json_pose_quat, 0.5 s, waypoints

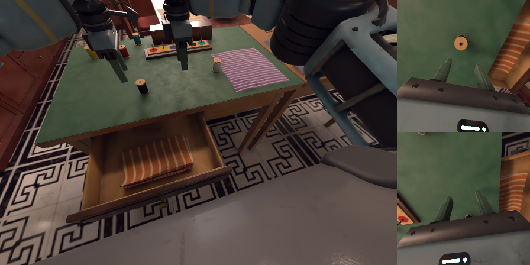R 679 -100 886, 0 1 -100, -100 0 0, 53. L 676 96 884, 0 0 -100, -100 -1 0, 55. Base. Camera 227 -20 1139, 52 -16 -84, -29 -96 0
{"right": {"position": [0.679, -0.100, 0.886], "rotation": [0.003, -0.706, 0.708, 0.002], "gripper": 0.053}, "left": {"position": [0.676, 0.096, 0.884], "rotation": [0.000, -0.709, 0.705, 0.003], "gripper": 0.055}, "base": [0.000, 0.000, 0.000]}

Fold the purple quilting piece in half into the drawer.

{"right": {"rotation": [0.002, -0.706, 0.708, 0.005]}, "left": {"position": [0.675, 0.096, 0.884], "rotation": [0.001, -0.708, 0.706, 0.004]}, "base": [0.009, -0.071, 0.000]}
